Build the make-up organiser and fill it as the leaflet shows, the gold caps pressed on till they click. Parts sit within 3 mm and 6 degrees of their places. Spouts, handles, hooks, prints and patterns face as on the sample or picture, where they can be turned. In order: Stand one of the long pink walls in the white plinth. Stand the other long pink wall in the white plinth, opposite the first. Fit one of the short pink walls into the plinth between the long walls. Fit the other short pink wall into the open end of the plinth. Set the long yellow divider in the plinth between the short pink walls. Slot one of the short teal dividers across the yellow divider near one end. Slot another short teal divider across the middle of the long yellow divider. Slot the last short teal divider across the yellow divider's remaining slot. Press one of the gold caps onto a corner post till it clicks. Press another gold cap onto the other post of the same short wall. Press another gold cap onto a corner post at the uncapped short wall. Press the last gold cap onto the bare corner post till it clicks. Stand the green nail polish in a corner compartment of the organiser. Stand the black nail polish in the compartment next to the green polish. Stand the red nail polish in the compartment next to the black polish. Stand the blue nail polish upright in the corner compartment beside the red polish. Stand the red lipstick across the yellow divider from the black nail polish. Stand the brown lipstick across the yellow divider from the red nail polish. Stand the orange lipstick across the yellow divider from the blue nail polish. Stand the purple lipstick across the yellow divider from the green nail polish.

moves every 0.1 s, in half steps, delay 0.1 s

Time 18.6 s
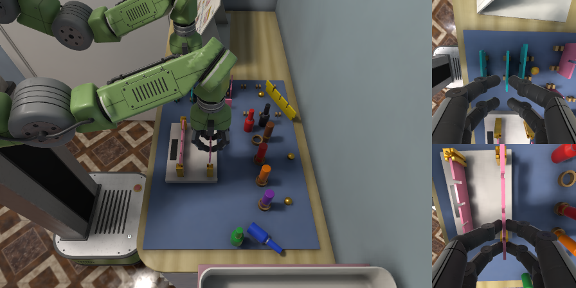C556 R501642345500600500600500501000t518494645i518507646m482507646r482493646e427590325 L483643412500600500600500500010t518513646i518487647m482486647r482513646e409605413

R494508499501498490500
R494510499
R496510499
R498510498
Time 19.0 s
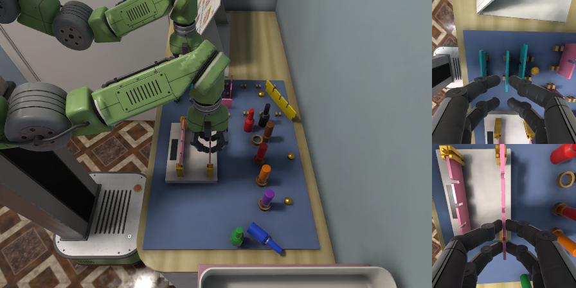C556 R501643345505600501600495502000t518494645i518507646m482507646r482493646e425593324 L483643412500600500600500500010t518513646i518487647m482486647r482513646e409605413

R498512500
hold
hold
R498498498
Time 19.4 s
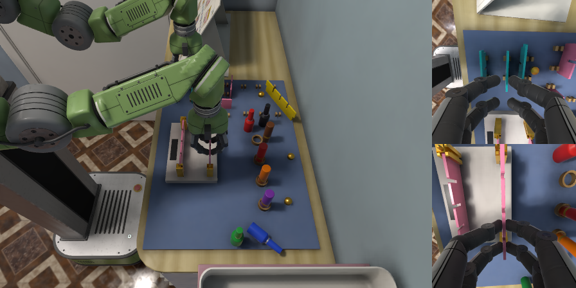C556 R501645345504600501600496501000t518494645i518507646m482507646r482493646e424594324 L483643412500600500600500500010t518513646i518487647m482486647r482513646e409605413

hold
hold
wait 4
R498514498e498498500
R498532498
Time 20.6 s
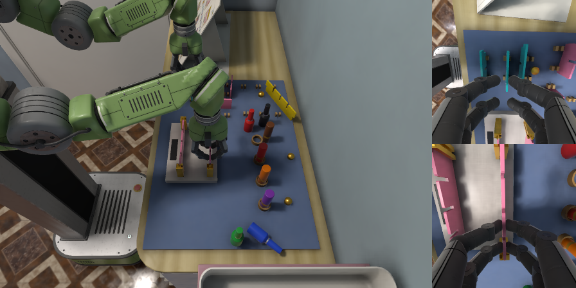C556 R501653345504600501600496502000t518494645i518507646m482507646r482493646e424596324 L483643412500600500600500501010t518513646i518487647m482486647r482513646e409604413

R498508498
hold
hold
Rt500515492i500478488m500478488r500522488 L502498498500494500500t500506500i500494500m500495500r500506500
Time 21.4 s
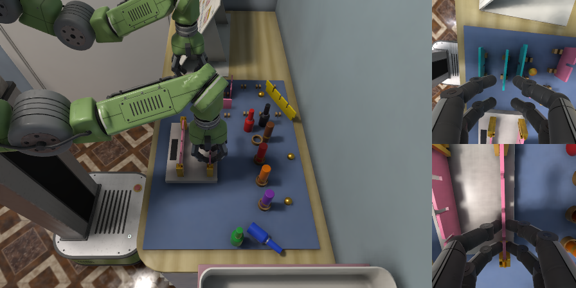C556 R501655345504600501600496502002t518491646i518509646m482509646r482491646e424597324 L486644410500600500598500518025t518521646i518480647m482480647r482520646e413604412

R498498500t500498500i500502500m500502500r500498500 L547518478500418500500
R500488500t500497500i500502500m500502500r500498500 L549516477500414500500
R498474498t500498500 L549516477500412498500
R493450491t500499500i500502500m500502500r500498500 L549516477500412498500
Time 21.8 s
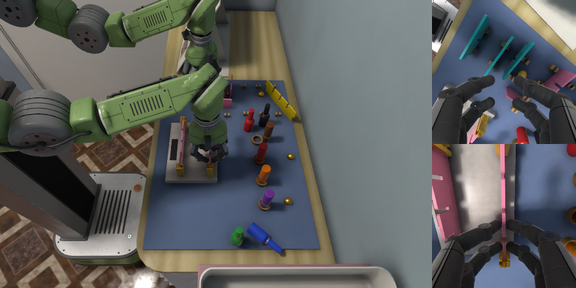C556 R501654345504600501600496502006t518489646i518511646m482511646r482489646e424596324 L496648406499600500571501570026t518521646i518479647m482479647r482521646e424607410

R485434480t500499500m500502500r500498500 L547516478500414498500
R472444459500502502500t500499501i500502500 L542514478500422498500
R459468437499500504500t500498501 L536512481500432498500
R449488420499500504500e460510471 L522508487500454498500e520500495
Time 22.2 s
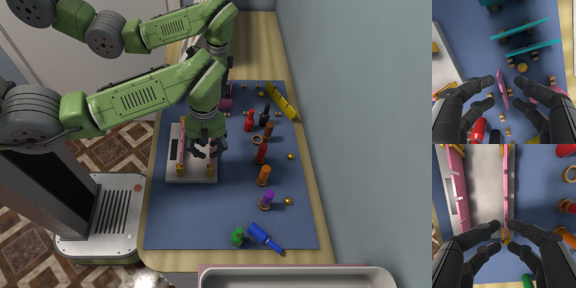C556 R499644341505600501600495502009t518488646i518513646m482512646r482487646e421593322 L505651402499600500526500597026t518521646i518479647m482479647r482521646e431608409

R444496413499500506500m500501500r500499500e458518471 L511504494500476498500
R447500418e463520477 L502500498500490498500e506500499
R457500431499500504500e471520482 Le502498500
R470502456e485512490
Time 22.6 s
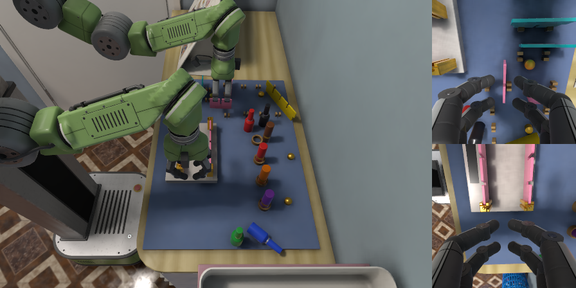C556 R488642324502600501600498502011t518486647i518513646m482513646r482487646e411596316 L509652400500600500503500600026t518521646i518479647m482479647r482521646e435608408

R483504478e495506495
R495502491498500502500e502500498
Re504502499 Le502498500
hold
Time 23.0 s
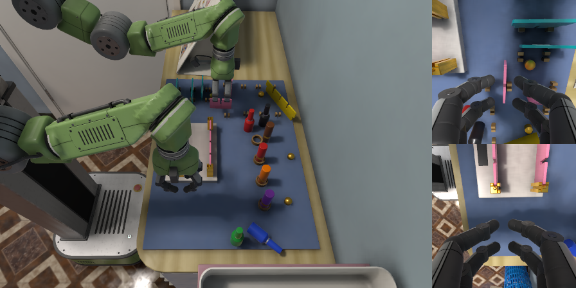C556 R484643317500600500600500502011t518486647i518513646m482514646r482486646e409598315 L509652400500600500503500600026t518521646i518479647m482479647r482521646e434608408

hold
hold
hold
L498512500t500495500i500505500m500505500r500496500e498492500
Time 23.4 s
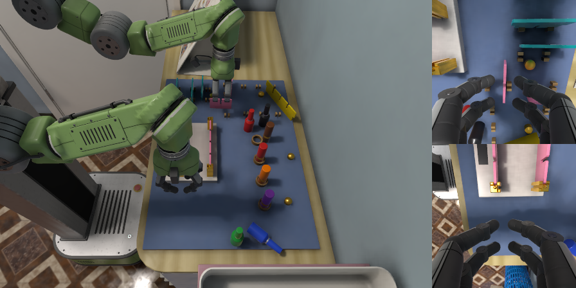C556 R484643317500600500600500502011t518486647i518513646m482514646r482486646e409598315 L509652400500600500503500600026t518521646i518479647m482479647r482521646e434608408

Re502492500 L500526502e498498500
L498530502t500495500i500505500m500505500r500496500
L498526500t500495500i500505500m500505500r500496500
L498514500t500495500i500505500m500505500r500496500
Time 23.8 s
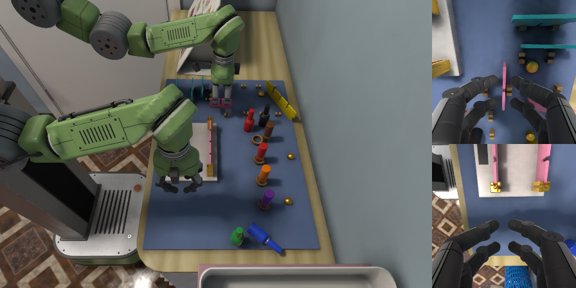C556 R484643317500600500600500502011t518486647i518513646m482514646r482486646e409597315 L509658400500600500503500600014t518515646i518485647m482484647r482516646e433608408

L498508500t500495500i500505500m500505500r500496500
Lt500495500i500505500m500505500r500496500
Lt500495500i500505500m500505500r500496500
Lt500495500i500505500m500505500r500495500
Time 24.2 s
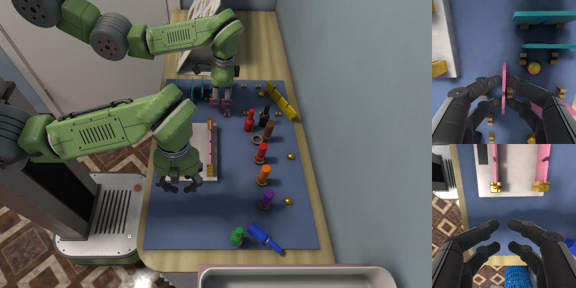C556 R484643317500600500600500502011t518486647i518513646m482514646r482486646e409597315 L509659400500600500503500600003t518509647i518490647m482490647r482512646e433609408

Lt500501500i500501500m500505500r500495500
Lm500501499r500495500
Lt500492496i500511495m500509495r500492496
Lt500480490i500527485m500525485r500476486
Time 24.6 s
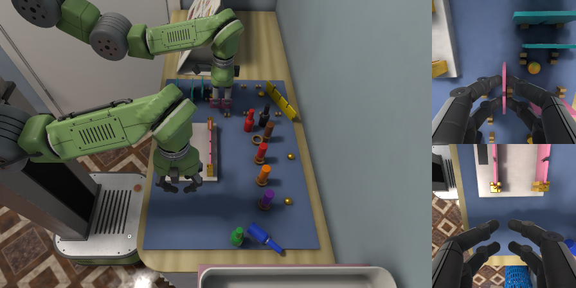C556 R484643317500600500600500502011t518486647i518513646m482514646r482486646e409597315 L509659400500600500503500600001t518509647i518491647m482492647r482509647e433609408

Lt500471483i500539473m500538473r500464474
L498496500t500470481i500542469m500541470r500461471
L498486500r500462472
L496472499i500541469
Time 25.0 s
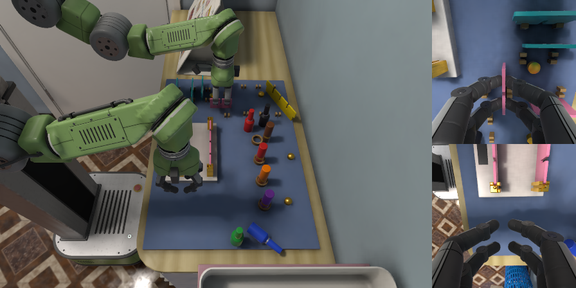C556 R484643317500600500600500502011t518486647i518513646m482514646r482486646e409597315 L509658400500600500503500600000t518506646i518493646m482494646r482507645e433609408

L491444493m500539471
L484422482
R496498501 L468418460500498502500
L451432438500496502500
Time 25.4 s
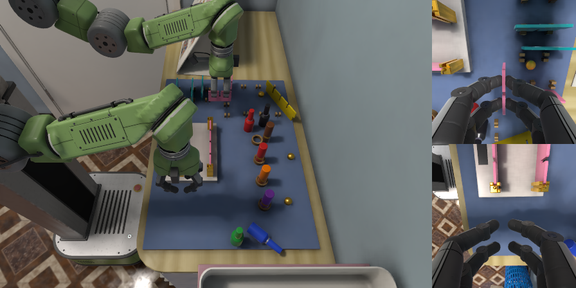C556 R484643317500600500600500502011t518486647i518513646m482514646r482486646e409597315 L506645396500600500502500600000t518506646i518493646m482494646r482507645e433604406

L439458421
L436482416500496502500
L444498427
L456502443
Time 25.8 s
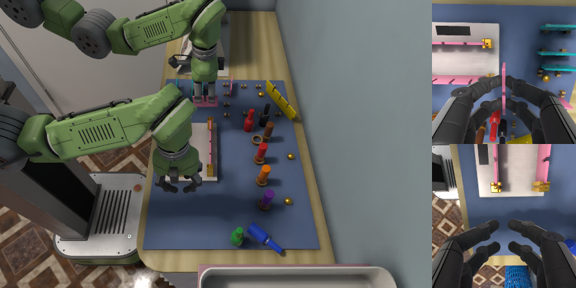C556 R484643317500600500600500502011t518486647i518513646m482514646r482486646e409597315 L494639380500600500500500600000t518506646i518493646m482494646r482507645e425603401

L471508465498498502500
L486512486
L494510497
hold
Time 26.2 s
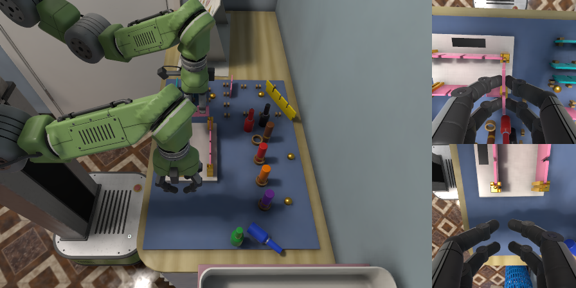C556 R484643317500600500600500502011t518486647i518513646m482514646r482486646e409597315 L491641375499600500499500600000t518506646i518493646m482494646r482507645e423605400

hold
L498504502498504500500
L497508504496508499500
L497510504
L496510503e498502502
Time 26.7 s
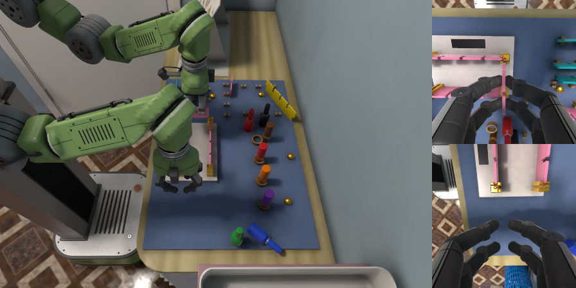C556 R484643317500600500600500502011t518486647i518513646m482514646r482486646e409597315 L491642375500600498502502600000t518506646i518493646m482494646r482507645e423606400

L498510500r500463473e500498500
Re502500500 L498510500e498496500
L498508500
hold
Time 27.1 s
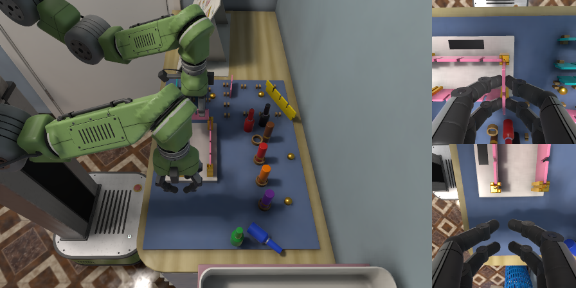C556 R484643317500600500600500502011t518486647i518513646m482514646r482486646e409596315 L490645375499600498502502600000t518506646i518493646m482494646r482507645e422606401

hold
hold
L498514500
L498530500
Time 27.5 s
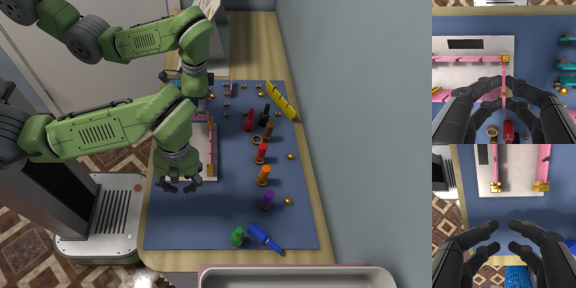C556 R484643317500600500600500502011t518486647i518513646m482514646r482486646e409596315 L491646375500600498502502600000t518506646i518493646m482494646r482507645e421607401

L498538500
L498538500
L498530502
L498520502
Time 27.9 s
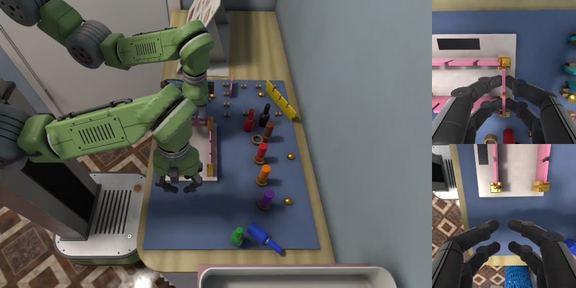C556 R484643317500600500600500502011t518486647i518513646m482514646r482486646e409596315 L491654375499600498502502600000t518506646i518493646m482494646r482507645e421610401

hold
L498502500
hold
hold
R497498494 Lt500484491i500524487m500522488r500479489
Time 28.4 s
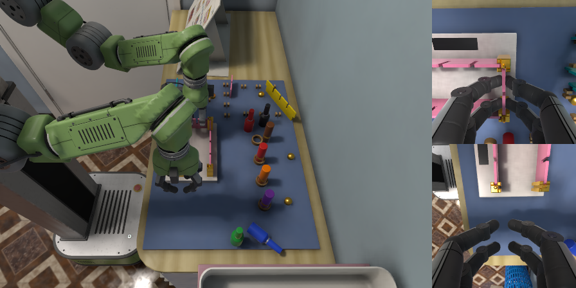C556 R484643317500600500600500502011t518486647i518513646m482514646r482486646e409596315 L491655375500600498502502600000t519506646i518493646m482494646r482507645e420612401

R494496483 Lt500499500i500501500m500501500r500499500
R484496456 Lt500501500i500499500m500499500r500501500
R476498428 Lt500501500i500499500m500499500r500501500
R470498407 Lt500502499i500499499m500499499r500501499
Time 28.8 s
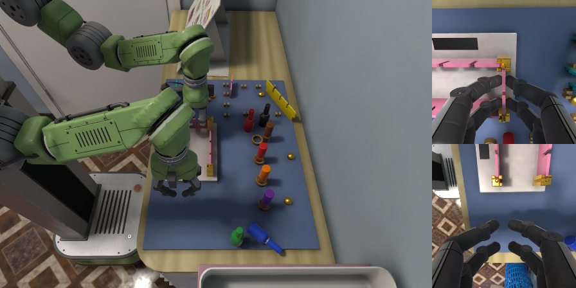C556 R483643313500600500600500502011t518486647i518513646m482514646r482486646e407596314 L491655375500600498502502600001t519508647i518491647m482492646r482509646e420611401

R466498398 L498498500t500502499i500498499m500498499r500502499
R469498401 L498486500t500509500i500491500m500491500r500509500
R473500417e496514484 L498472502500498500500t500512501i500488500m500488501r500513501
R481500446 L503456510500492500500i500491500r500509501
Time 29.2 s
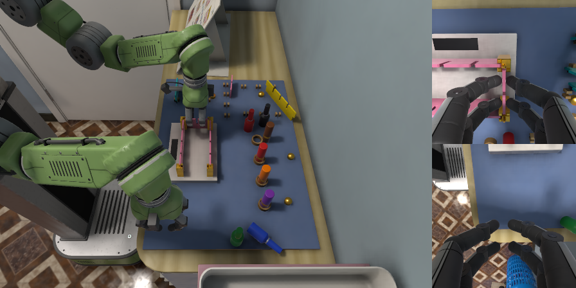C556 R476643290500600501600500502011t518486647i518513646m482514646r482486646e404598309 L491654375500600498502502600013t519514646i518485646m482486646r482514646e421611401

R488502471 L511450521500482500500
L524464543500462502500t500501500m500498500
L537486564502442502500
Re502502500 L547496579502428502500e533488522
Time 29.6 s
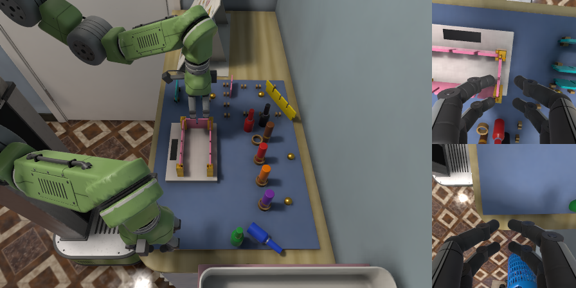C556 R474643284500600500600500502011t518486647i518513646m482514646r482486646e404599309 L493646380499600498487502599026t519521647i518479646m482479647r482521646e423607402

L550498586502420500500e538490525
R498498500 L552498590502418500500e538492527
L552500588502418500500
L552498588502416498500
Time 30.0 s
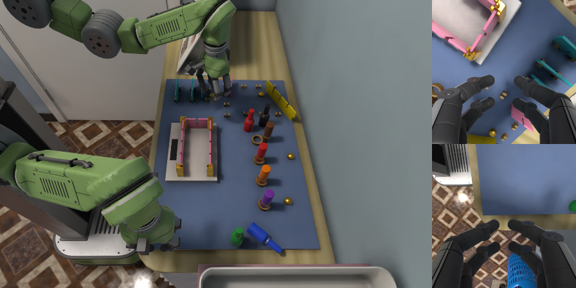C556 R474643284500600500600500502011t518486647i518513646m482514646r482486646e404600309 L506646399499600499431500572026t519521647i518479646m482479647r482521646e434605409

L550502586502418498500
L545516579502426500500
L537528566502438500500
L524530541502460498500
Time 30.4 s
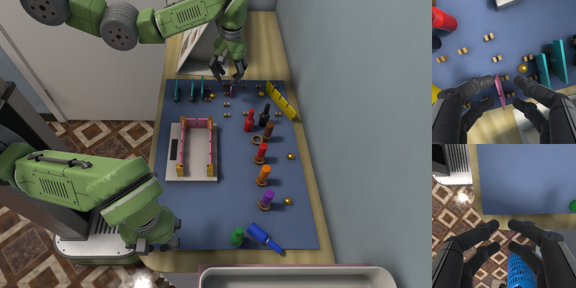C556 R474643284500600500600500502011t518486647i518513646m482514646r482486646e404600309 L516648417499600499403499524026t519521647i518479646m482479647r482521646e442604415

L511522521502480498500
L501512506500492498500
hold
hold
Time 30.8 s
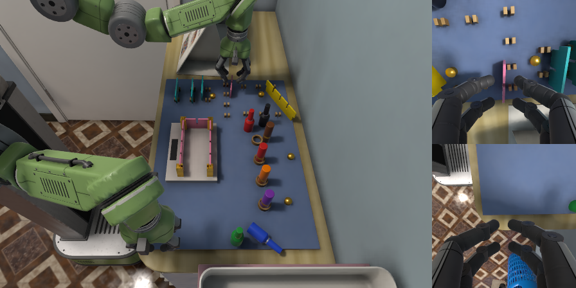C556 R474643284500600500600500502011t518486647i518513646m482514646r482486646e404600309 L519652421499600500400499509026t519521647i518479646m482479647r482521646e443604416

L498500500
hold
hold
hold
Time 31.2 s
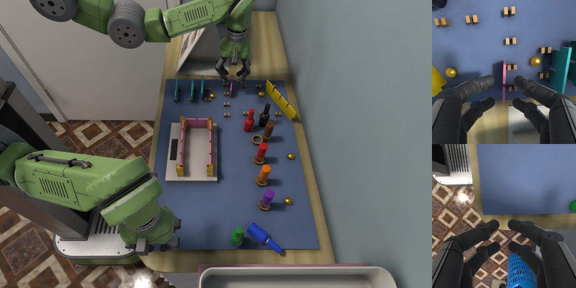C556 R474643284500600500600500502011t518486647i518513646m482514646r482486646e404600309 L519653421500600500400500509026t519521647i518479646m482479647r482521646e443605416

L496510501t500495500i500504500m500505500r500496500e496492499
L496524501e496494499
L498528500t500495500i500504500m500505500r500496500e496502501
L498526500t500495500i500504500m500505500r500495500
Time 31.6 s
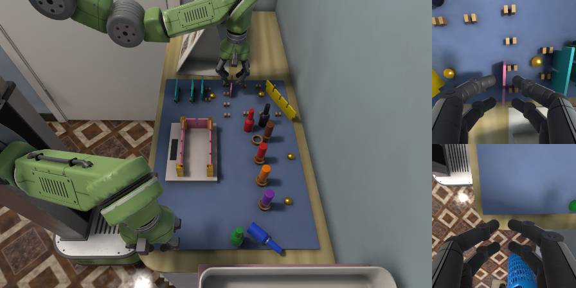C556 R474643284500600500600500502011t518486647i518513646m482514646r482486646e403599309 L519656421499600500400500509019t519517647i518482646m482483647r482518646e442604416

L500514502t500495500i500504500m500505500
L498508500t500495500i500504500m500505500r500495500
Lt500495500i500504500m500505500r500495500
Lt500495500i500504500m500505500r500495500
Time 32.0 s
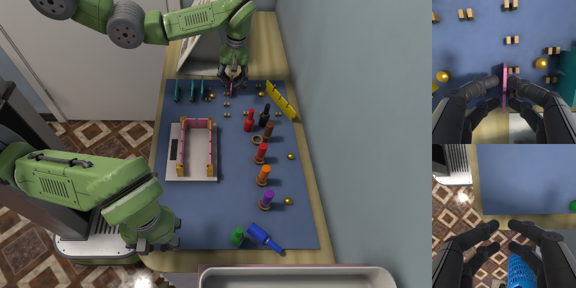C556 R474643284500600500600500502011t518486647i518513646m482514646r482486646e404600309 L519659421500600499400500509010t519511647i518486646m482487647r482514646e442605416

Lt500495500i500504500m500505500r500495500
Lt500496500i500504500m500506500r500495500
Lt500499499i500501499m500502499r500498499
Lt500488493i500517491m500518490r500483491
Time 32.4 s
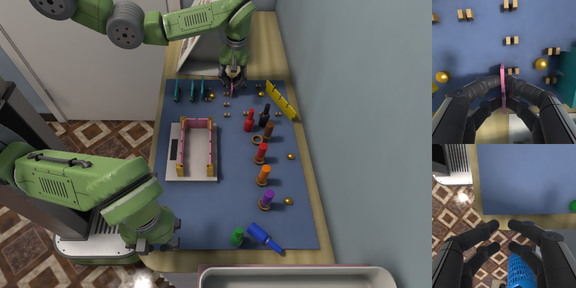C556 R474643284500600500600500502011t518486647i518513646m482514646r482486646e403600309 L519659421500600500400500509002t519507647i518489647m482492648r482509647e442605416

Lt500477486i500532480m500532478r500468479
Lt500471481i500540472m500540469r500460470
L498496500i500539473m500539470r500461471
L498486500m500539471r500462472
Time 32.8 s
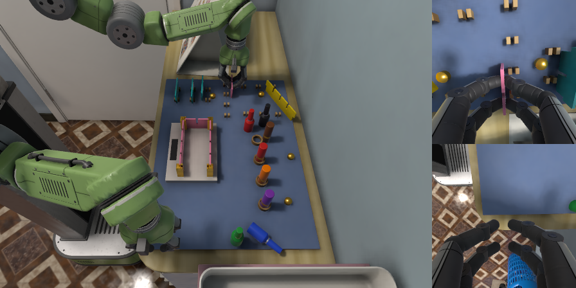C556 R474643284500600500600500502011t518486647i518513646m482514646r482486646e404600309 L519659421500600499400500509000t519505646i518491645m482494646r482507645e442605416

L498472500
L495444493502504500500
L489420477502512500500
L481414450500524500500
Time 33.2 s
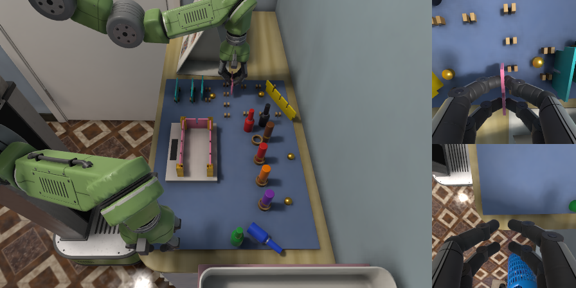C556 R474643284500600500600500502011t518486647i518513646m482514646r482486646e403600309 L519651420500600500401500511000t519504646i518491645m482494646r482507645e442603415

L474426425500536502500
L467454405500546502500
L464480396500550502500
L462494392498552502500
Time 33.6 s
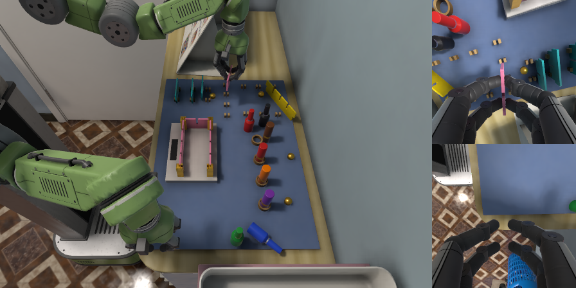C556 R474643284500600500600500502011t518486647i518513646m482514646r482486646e404600309 L514639406500600500406500533000t519504646i518491645m482494646r482507645e440600410

L464498394498552502500
L464500394498552502500e482492458
L464500394500552500500e484492458
Re502500500 L462500394500552500500e484492458
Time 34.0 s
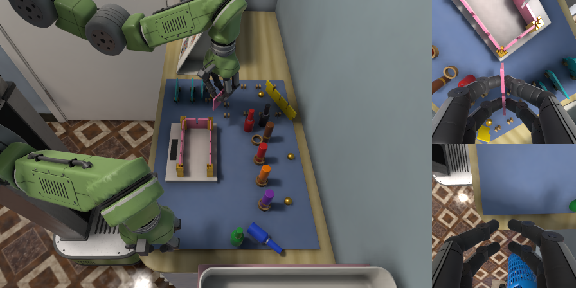C556 R474643284500600500600500502011t518486647i518513646m482514646r482486646e404599309 L507638384499600500425499566000t519504646i518491645m482494646r482507645e436599401

L462500394498552500500
L464496394498552500500
L464498396498552502500
L464498396498552502500
